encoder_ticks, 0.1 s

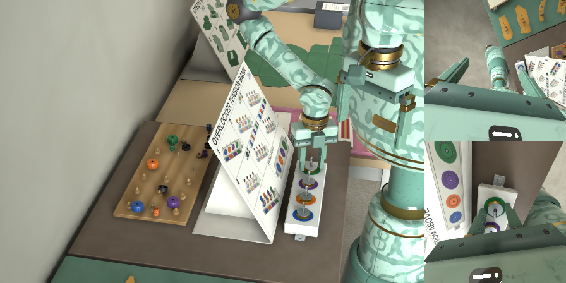R joints 21 60 -108 124 25 -73 -123, 57 -259 48, 0 0 -100, -86 51 0, 41. L joints 115 35 -103 111 -103 102 -139, 389 134 467, 0 0 -100, 0 -100 0, 110. Torso joints 547. Base. Camera 1264 729 1080, -56 -64 -53, -75 66 -1
2292,2733,818,3460,2337,1218,653,41,3361,2451,874,3311,880,3208,464,110,547,0,0,2048

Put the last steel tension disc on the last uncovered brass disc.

2291,2734,818,3458,2334,1221,654,46,3361,2451,874,3311,880,3208,464,110,547,0,0,2048
